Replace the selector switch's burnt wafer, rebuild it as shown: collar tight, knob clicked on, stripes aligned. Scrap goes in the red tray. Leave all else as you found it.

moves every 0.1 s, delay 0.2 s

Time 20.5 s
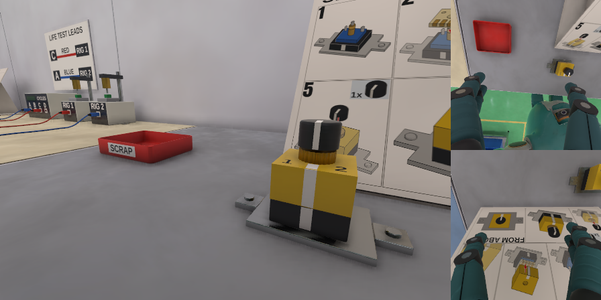C514 R572479288500600499411500545126t500425646i512574647m488574647e618432230 L480459317500600500589500454126t500575645i512426647m488426647e408422315

hold
L503500506500497500500
L508501516500491500500
L513502524500487500500
L515502529500485500500
L516502531500483500500
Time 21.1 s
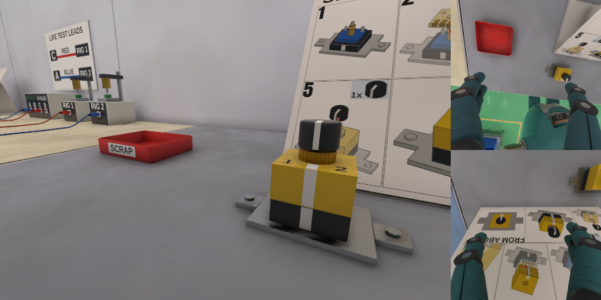C514 R572479288500600499411500545126t500425646i512574647m488574647e618432230 L483459323500600500593500464126t500575645i512426647m488426647e411422317

L516503531500483500500
L516503531500483500500e519496506
L516502531501483500500e519496505
L517501530501484500500e521497505
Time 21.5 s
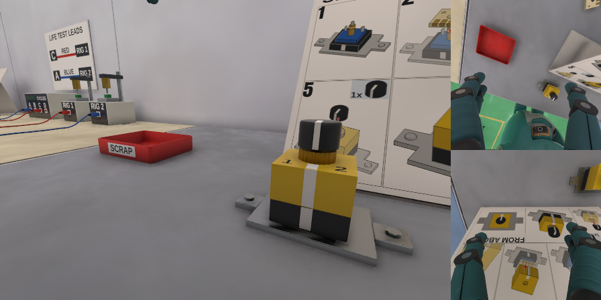C514 R572479288500600499411500545126t500425646i512574647m488574647e618432230 L490461336499600499599501489126t500575645i512426647m488426647e420422320

L517502530500484500500
L516502531501483499500
L515502530501483499500
L514502526501486500500
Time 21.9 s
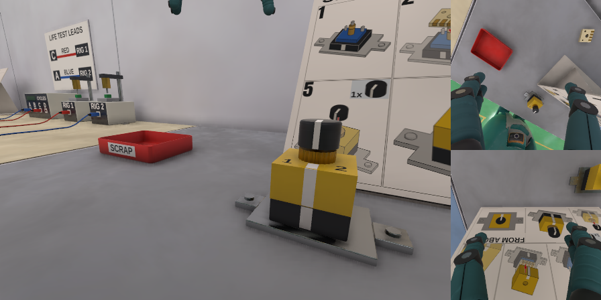C514 R572478288500600499411500545126t500425646i512574647m488574647e618432230 L497461350500600499599500514126t500575645i512426647m488426647e430421323

L511502521501489500500
L507501513500493500500
hold
hold
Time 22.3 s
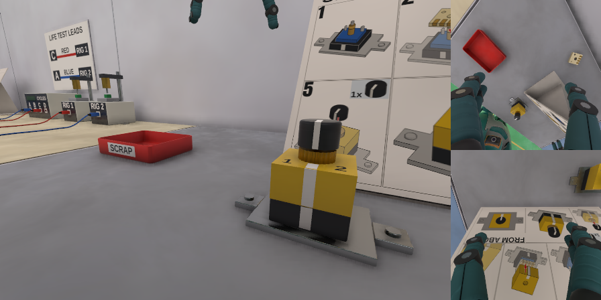C514 R572478288500600499411500545126t500425646i512574647m488574647e618432230 L502462359500600499595500531126t500575645i512426647m488426647e438422325

hold
L500500500
hold
hold
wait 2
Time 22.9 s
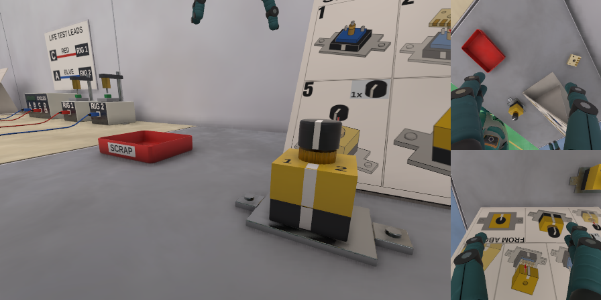C514 R572478288500600499411500545126t500425646i512574647m488574647e618432230 L502462359500600500595500531126t500575645i512426647m488426647e438422325

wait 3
L499500498t500499500i500501500m500501500
L494504489500501500500t500491500i500509500m500509500
L489508477500503500500t500488500i500512500m500512500
L483511466500505500500t500489500i500511500m500511500e468499493
L479513458500505500500t500492500i500511500m500511500
L479516455500506500500t500494500i500511500m500511500
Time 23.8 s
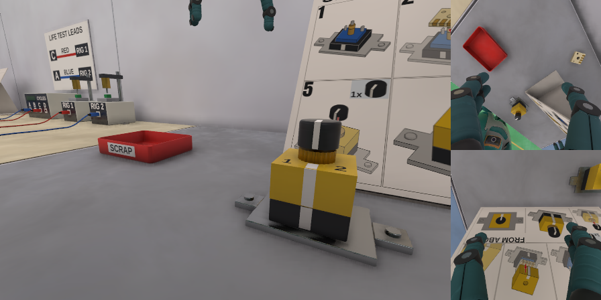C514 R572478288500600499411500545126t500425646i512574647m488574647e618432230 L499464352500600500596500528112t500565646i512436647m488436647e429422323

L481518453500506500500t500494500i500511500m500511500
L487519452499506500500t500494500i500511500m500511500
L494521452499506500500t500493500i500511496m500511496
L504524453499506501500t500492499i500511491m500511491e499498499
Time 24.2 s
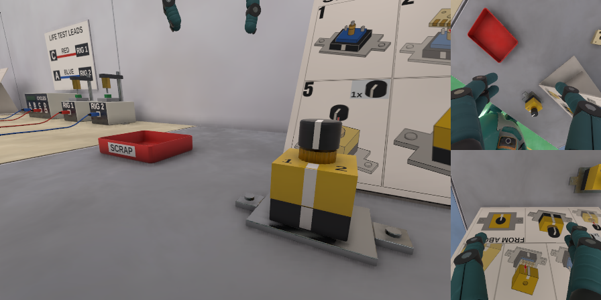C514 R572478288500600499411500545126t500425646i512574647m488574647e618432230 L490471332500600501598500520090t500557646i512449647m488449647e416424320

L511526455499506501500t500492500i500513485m500513485e511494502
L517525459499506500500t500491497i500511488m500511488
L521523465500506500500t500491493i500509493m500509493
L519518474500504500500t500491489i500503497m500503497
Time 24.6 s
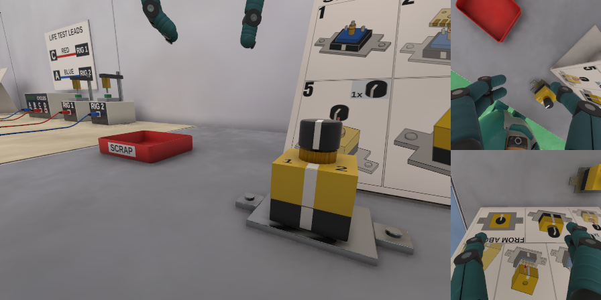C514 R572479288500600499411500545126t500425646i512574647m488574647e618432230 L493483310500600501600500509061t500546645i512468633m488468633e419423321

L514513483499503500500t500488487i500503499m500503499
L507507492t500490491
Lt500492499i500505499m500505499
L500500500t500506505i500501500m500501500
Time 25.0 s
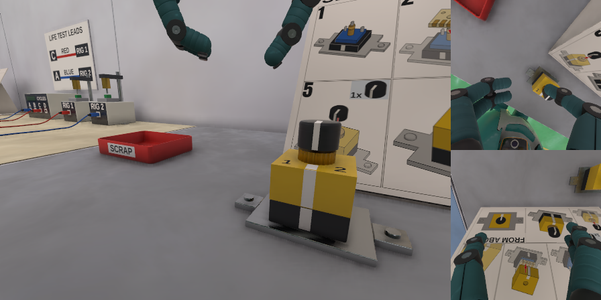C514 R572479288500600499411500545126t500425646i512574647m488574647e618432230 L499489302499600500600501504044t500533633i512472631m488472631e428422323

Lt500502499i500499500m500499500
Lt500499496 B500500499
B499503493
Lt500497498 B496508481
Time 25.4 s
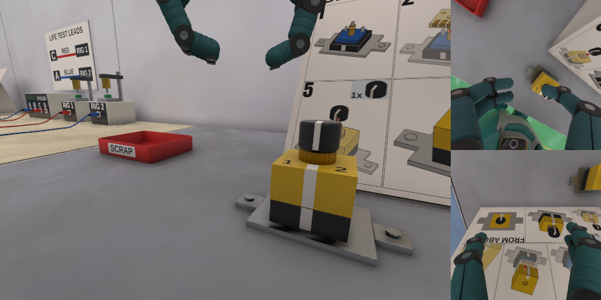C514 R572479288500600499411500545126t500425646i512574647m488574647e618432230 L499489301500600500600500505042t500533632i512473630m488473630e428422323

B493514466
B491520453
B490524442
B489527435
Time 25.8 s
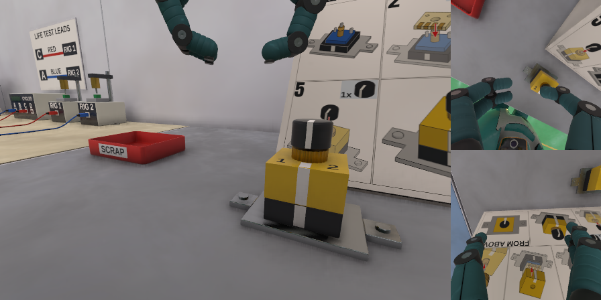C514 R572479288500600499411500545126t500425646i512574647m488574647e617432227 L499489301500600500600500505039t500529629i512473630m488473630e429422325

B488530429
L500500500 B487531427
B487531427
B488529430
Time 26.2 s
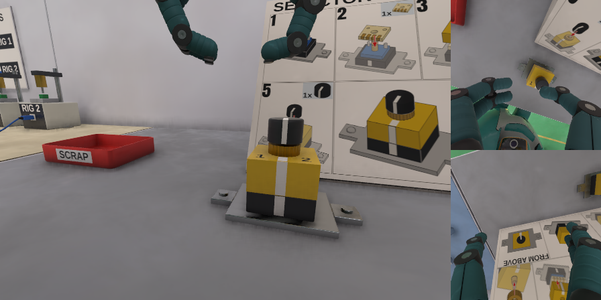C514 R572479288500600499411500545126t500425646i512574647m488574647e617432226 L499489301499600500600501505039t500529629i512473630m488473630e430422325

B489526436
B490523445
B492518456
B495513469
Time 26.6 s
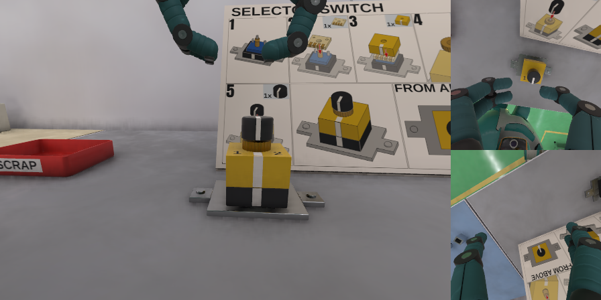C514 R572479288500600499411500545126t500425646i512574647m488574647e617432227 L499489302500600500600500505039t500529629i512473630m488473630e429422324

B497507483
hold
hold
hold
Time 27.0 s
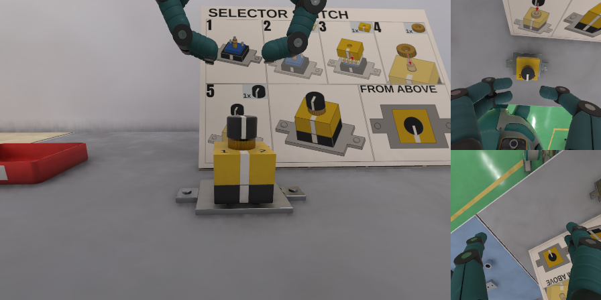C514 R572479288500600499411500545126t500425646i512574647m488574647e618432230 L499489302500600500600500505039t500529629i512473630m488473630e429422323

hold
hold
R510500500 L501512501
R521500501 L502524503500501500500
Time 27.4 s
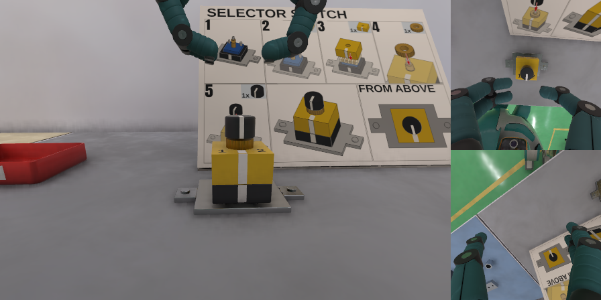C514 R572479288500600499411500545126t500425646i512574647m488574647e618432230 L499489301500600500600500505039t500529629i512473630m488473630e428422323

R527500501 L502529503
R527500501 L501528502
R527500501 L500525501
R527500501 L500519501
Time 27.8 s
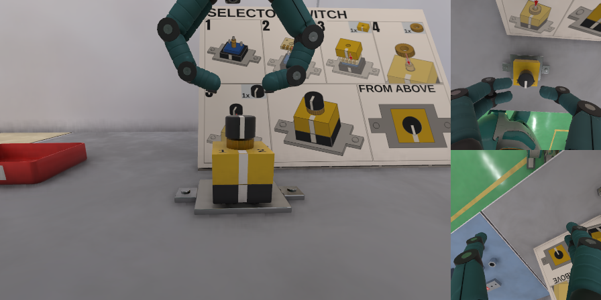C514 R581479288500600499411500545126t500425646i512574647m488574647e620434225 L500499302499600500600501504039t500529629i512473630m488473630e431427326

R524500501 L501510500
R519500501
R510500500
hold
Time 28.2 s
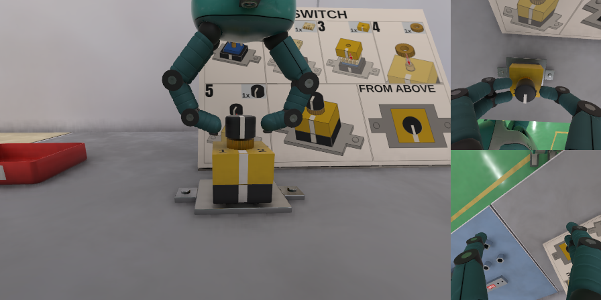C514 R592479289499600499411500545126t500425646i512574647m488574647e622436221 L500506302500600500600500504039t500529629i512473630m488473630e432429328

R500500500
hold
Lt500496500i500504500m500504500
Lt500495500i500505500m500505500
hold
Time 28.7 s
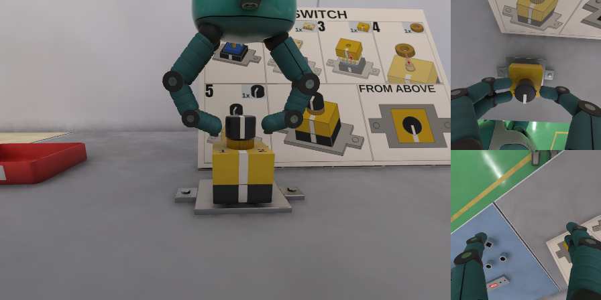C514 R593479289500600499411500545126t500425646i512574647m488574647e622436221 L500506302500600500600500504039t500529629i512473630m488473630e432429328

Lt500497500i500505500m500505500
L500501500t500498500i500505500m500505500
Lt500498500i500505500m500505500
Lt500497500i500505500m500505500
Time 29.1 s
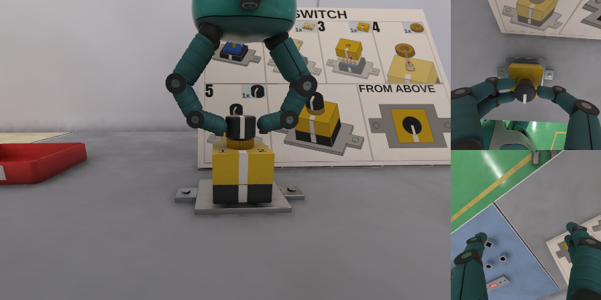C514 R593479289500600499411500545126t500425646i512574647m488574647e622436221 L500506302500600500600500504028t500524629i512479630m488479630e432429328

Lt500496500i500500501m500500501
Lt500498499i500503499m500503499
L500500500t500490494i500509495m500509495
Lt500483489i500516491m500516491
Lt500481487i500517490m500517490
Lt500480487i500519490m500518490
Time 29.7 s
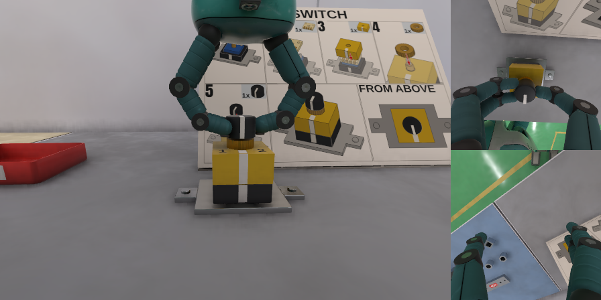C514 R593479289500600499411500545126t500425646i512574647m488574647e622436221 L500506302500600500600500504021t500520629i512482630m488482630e432429328

Lt500480488
Lm500519490
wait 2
L500496500e499494497
L500492500e498494497
L501487500e496494497
L502486500
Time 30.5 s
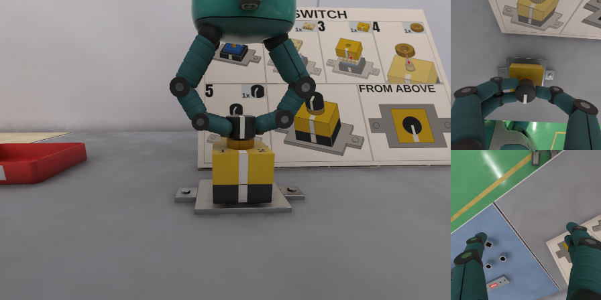C514 R593479289500600499411500545126t500425646i512574647m488574647e622435221 L500505302499600500600501504021t500520629i512482631m488483631e432428327

L508487499
L516489498
L528494496
L539497495
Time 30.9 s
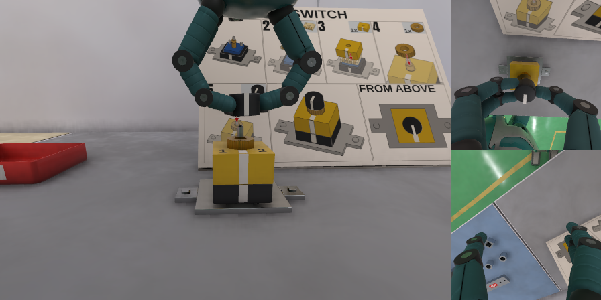C514 R593479289500600499411500545126t500425646i512574647m488574647e622436221 L503499302500600500600500504021t500520629i512483631m488483631e434425326

L548500493e549496499
L552500492e552496495
L551501493
L547504494
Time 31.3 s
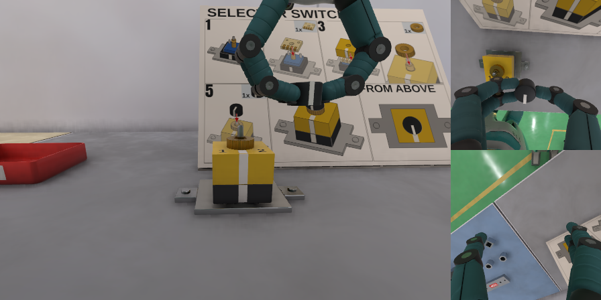C514 R593479289500600499411500545126t500425646i512574647m488574647e622436221 L520498300499600500600501504021t500520629i512483631m488483631e455424326

R500500500 L539511495
L531518496
L522527497
L515534498
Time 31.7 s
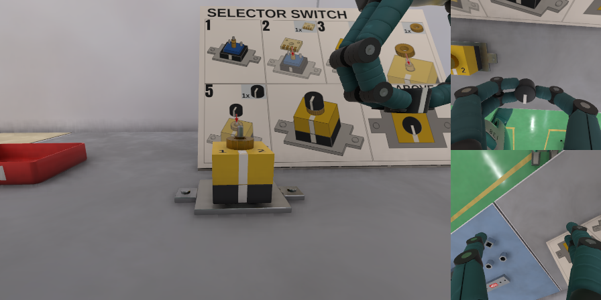C514 R593479288500600499411500545126t500425646i512574647m488574647e622436221 L539502297499600500600501504021t500520629i512483631m488483631e473428323

L508536500e513516501
L503534500
L501526500
L500518500
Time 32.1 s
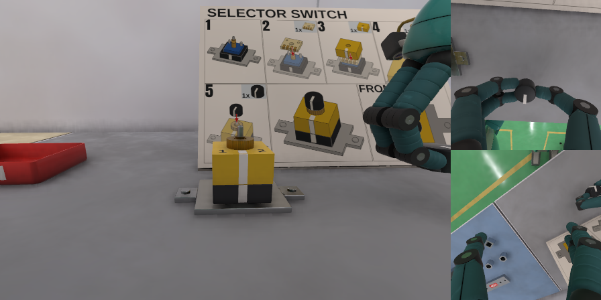C514 R593479288500600499411500545126t500425646i512574647m488574647e622436221 L545516296499600500600501504021t500520629i512483631m488483631e479435323

L500509500
hold
hold
Lt500489495i500510495m500510495
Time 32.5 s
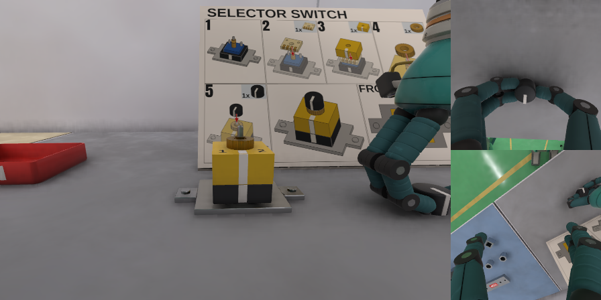C514 R593479288500600499411500545126t500425646i512574647m488574647e622436221 L545522296500600500600500503021t500520629i512483631m488483631e480438324

Lt500499500i500501500m500501500
L500501500500499500500t500502500i500499500m500499500
Lt500503500i500497500m500497500
L500500500t500504500i500496500m500496500
L500498500t500505500i500493500m500493500
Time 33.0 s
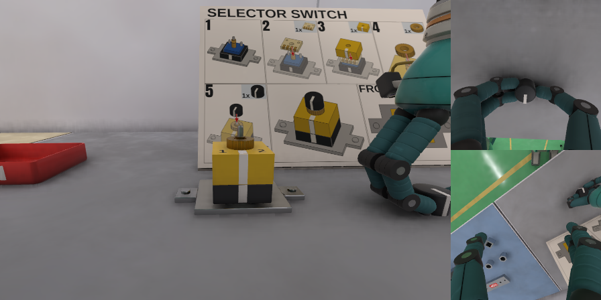C514 R593479288500600499411500545126t500425646i512574647m488574647e622436221 L545523296500600500600500504024t500522630i512482631m488482631e480438324

L500490500500504500500t500503500i500495500m500495500
L499481500500508500500t500501500
L498473500500513500500t500499500
L496468501500517500500i500500499m500500499
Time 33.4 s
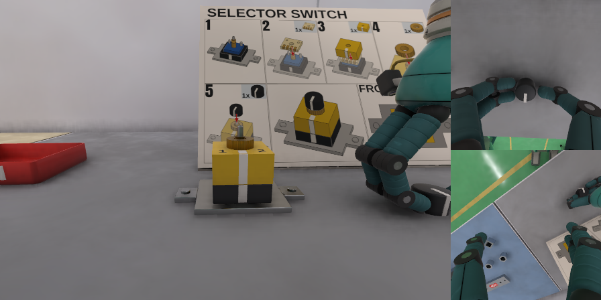C514 R593479288500600499411500545126t500425646i512574647m488574647e622436221 L545520296500600500600500500034t500527629i512476631m488476631e479436323

L491467501500518500500
L486470502500518500500e481484501
L479475503500518500500
L473480503500518500500
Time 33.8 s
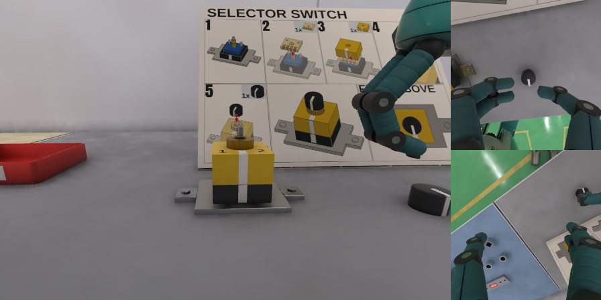C514 R593479288500600499411500545126t500425646i512574647m488574647e622436221 L542506296500600500597500476033t500526629i512475630m488475630e473430324

L469488504500518500500
L467494505500518501500
L465498505500518501500
L465499505500518501500
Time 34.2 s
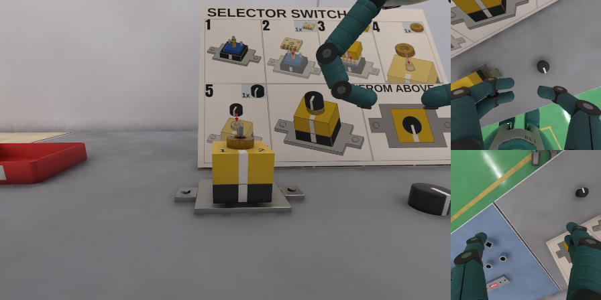C514 R593479288500600499411500545126t500425646i512574647m488574647e622436221 L528499298500600500585500448033t500526629i512475630m488475630e460428327

L465500505499518500500e465503504
L465501504499518500500e464502502
L466501504500517501500
L467501505500517501500
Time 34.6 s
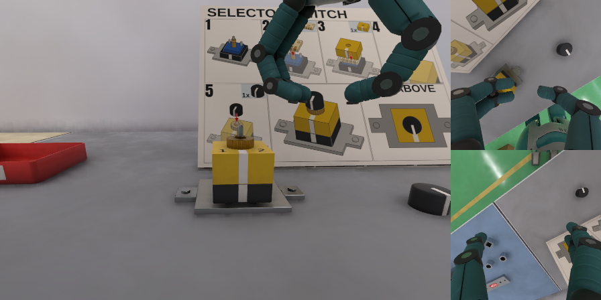C514 R593479288500600499411500545126t500425646i512574647m488574647e622436221 L515498300501600500570499429033t500526629i512475630m488475630e444429329

L472503504500515500500
L479507503500513500500
L489514502500512501500
L496519501500511501500
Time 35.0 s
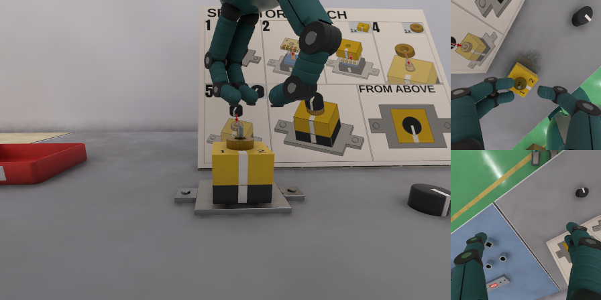C514 R593479288500600499411500545126t500425646i512574647m488574647e622436221 L502500302501600500551500414033t500526629i512475630m488475630e431432329

L499520501500509500500
L499518500500507500500e503506502
L500510500500504500500
L501503500
